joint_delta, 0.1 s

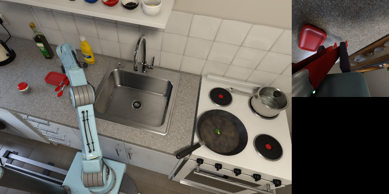R joints -18 37 26 64 -35 100 -127, 538 334 1046, -15 14 -98, -69 -72 0, 35. Torso joints 430. Base. Camera -60 -276 1918, 54 12 -83, 24 -97 1

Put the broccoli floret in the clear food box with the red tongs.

R500499500501499500500499 B500500500
